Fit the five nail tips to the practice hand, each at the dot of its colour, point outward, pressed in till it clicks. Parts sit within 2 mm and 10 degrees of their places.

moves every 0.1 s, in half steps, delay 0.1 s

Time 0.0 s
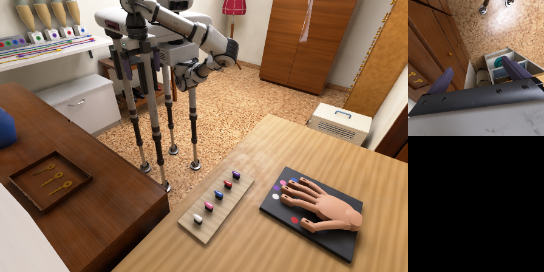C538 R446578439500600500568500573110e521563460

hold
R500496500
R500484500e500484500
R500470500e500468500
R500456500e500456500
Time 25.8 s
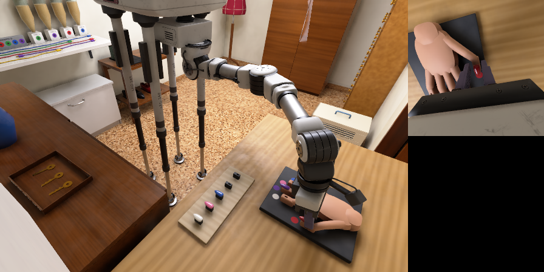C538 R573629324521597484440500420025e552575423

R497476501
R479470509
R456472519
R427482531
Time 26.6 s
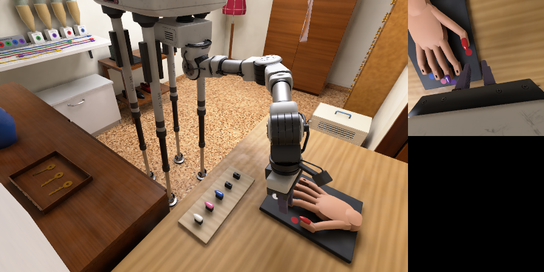C538 R557622330521596484440500420025e557568430

R395500541
R397502542502502501500
R399504541
R410508535
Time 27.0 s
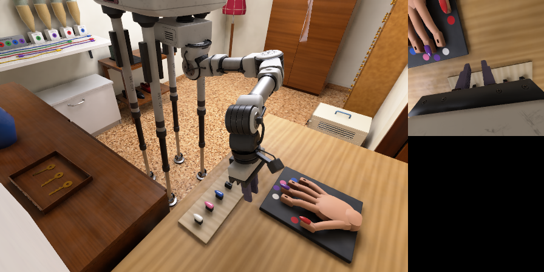C538 R533622340521596484440500420025e557564432

R425512530
R446516521
R464516515
R477512508e499512493
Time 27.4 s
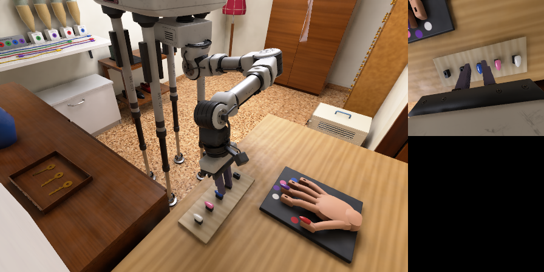C538 R517624346521596484439500420025e555563430

R487508505
hold
hold
hold
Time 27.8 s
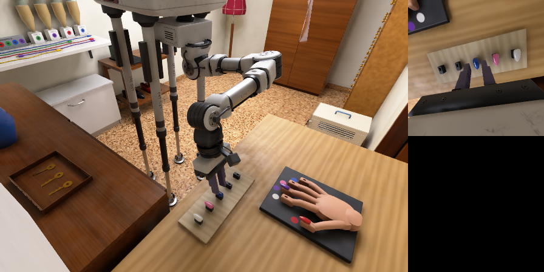C538 R514626347521596484439500420025e555564429

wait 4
R506506496
R512512492
R515518491
R511520494
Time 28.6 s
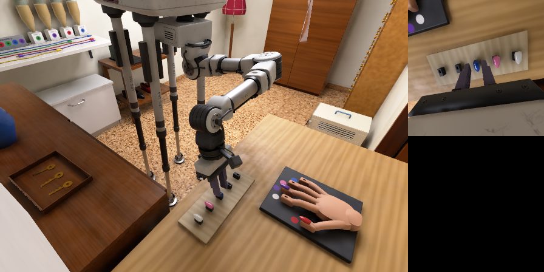C538 R516628346521596484439500420025e555565429

R506518496
R503514499
hold
R500502500
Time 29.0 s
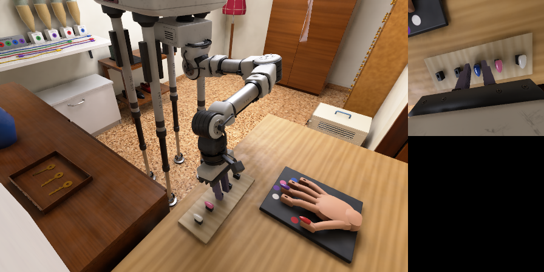C538 R517631345521596484439500420025e555567429

hold
R500500500500500500475
hold
hold
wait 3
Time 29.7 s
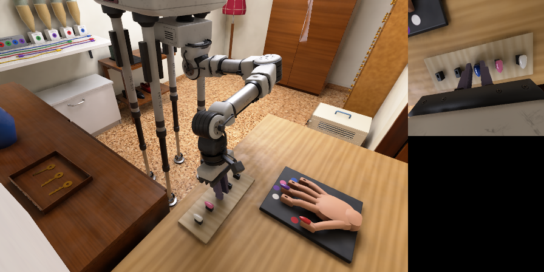C538 R517631345521596484439500420014e555567429

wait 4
R500486500
R502472501
R514456503
R534454507
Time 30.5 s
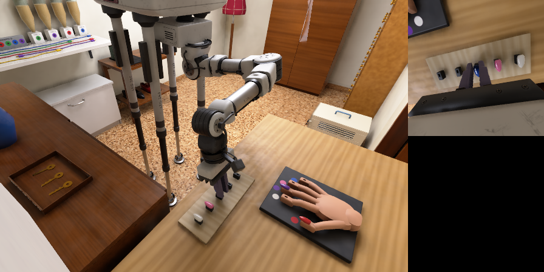C538 R517628345521596484439500420014e555566429

R565464516
R592480522
R608494527
R610498527
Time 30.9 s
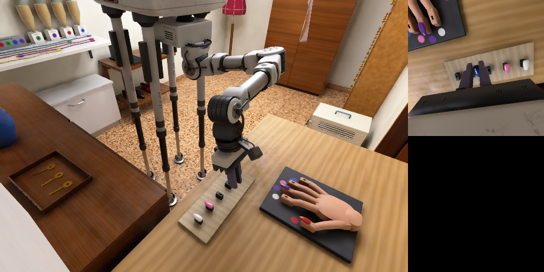C538 R529621348521596484439500420014e560563436

R610500527
R610500527500498500500
R610500527
R610502527
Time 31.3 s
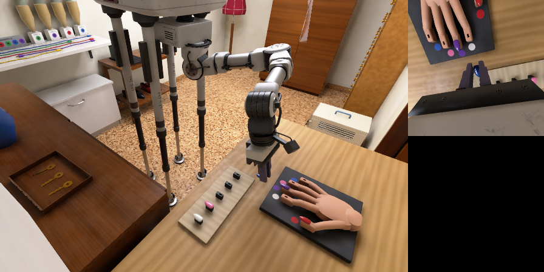C538 R548621353521597484439500420014e569563448

R600504525
R588508523
R569512517
R553516513
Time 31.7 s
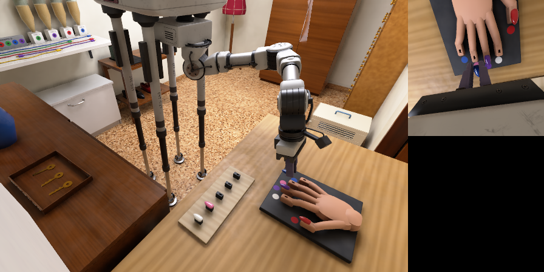C538 R572622360520597484440500420014e573565458

R536516508
R524512505
R512508503
R506504500
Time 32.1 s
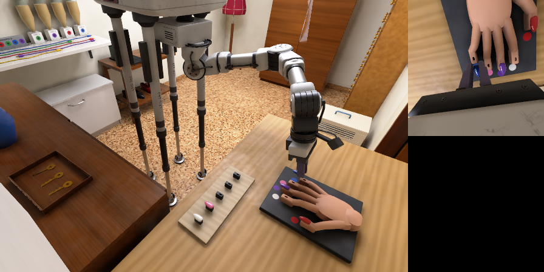C538 R580625362521597485440500420014e575567461

hold
hold
hold
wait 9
R509502495
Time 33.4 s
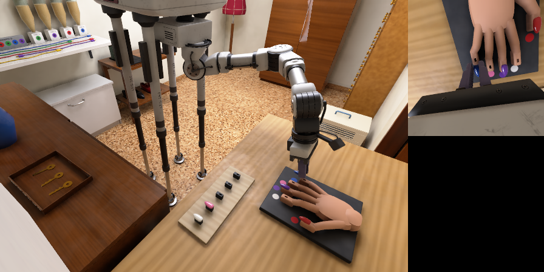C538 R581625362521597485440500420014e575568461

R515504491
R517506490
R513504490
R509502493
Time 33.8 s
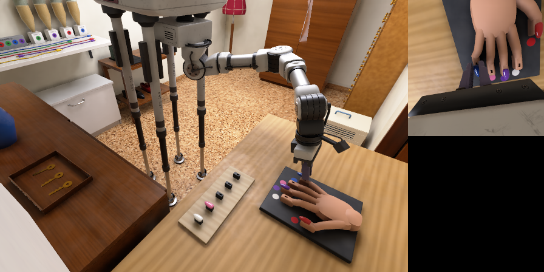C538 R584626360521597485440500420014e575568459

R504502495
R503506499
R500508500
R500508500
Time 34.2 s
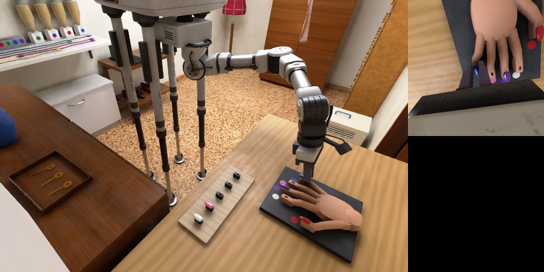C538 R584627359521597485440500420014e575569458

R502510501
R502512501
R502514501
hold
hold
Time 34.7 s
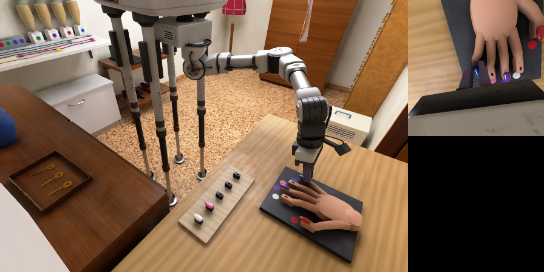C538 R584628359521597484440500420014e575570459

R502504501
R502496501
R502492501
R503494499
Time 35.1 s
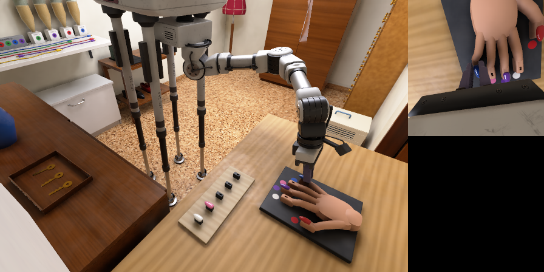C538 R584627359520597484440500420014e575569459

R503502499
R501508498
R500512500
R500514500
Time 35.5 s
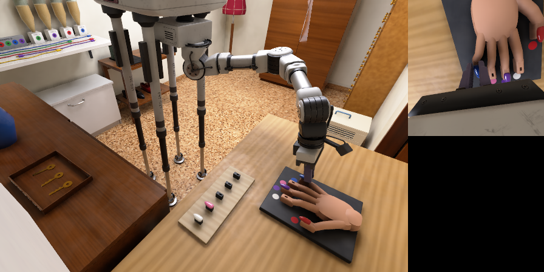C538 R585627359521597485440500420014e575569458

R500516500
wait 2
R500506500
R498498499
R497496501
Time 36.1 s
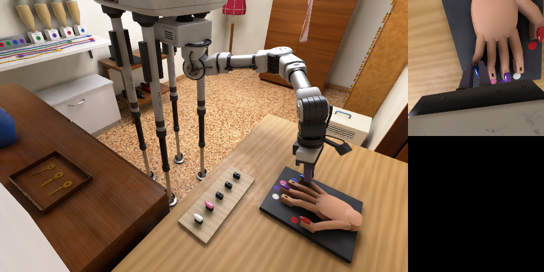C538 R585627359521596484440500420014e575569458

hold
R499502502
R500508500
R500512500
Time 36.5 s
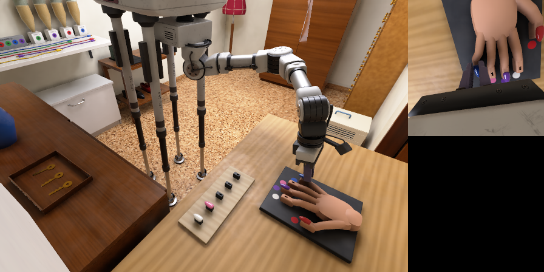C538 R584627359521597485440500420014e575569458

R500514500
R500514500
hold
hold
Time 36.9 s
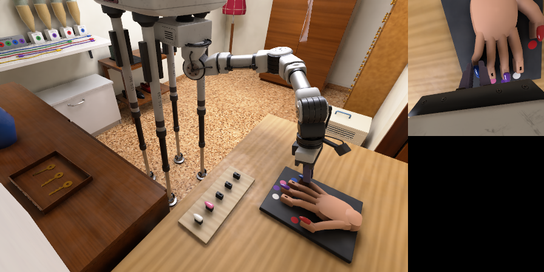C538 R584628359521596484440500420014e575569458

R502520501
R502526501
R502530501
R502534501
hold
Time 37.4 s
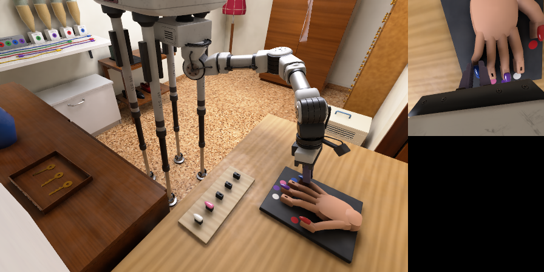C538 R584628359521596484440500420014e575570459

hold
R500516500
R500508500
R500502500
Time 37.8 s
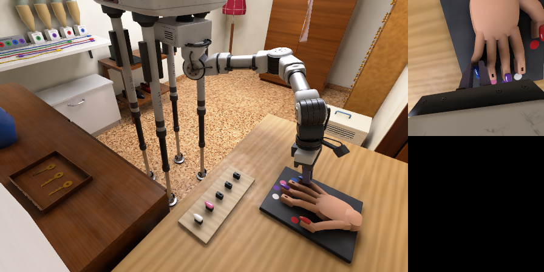C538 R584629359521596484440500420014e575570459

R502498501
hold
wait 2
R500498500500500500511
hold
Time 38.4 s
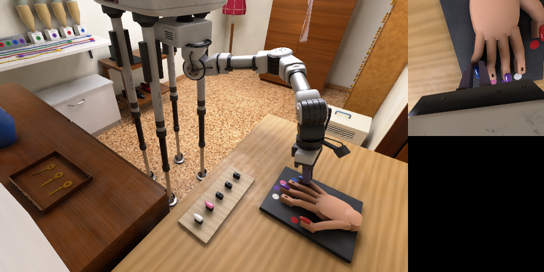C538 R584629359521597484440500420014e575570458

hold
hold
hold
hold
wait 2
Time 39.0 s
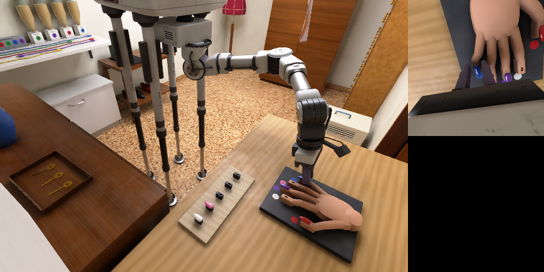C538 R584629359521597484440500420025e575570459

R500488500
R496476500
R480468496
R457472489
R430482480
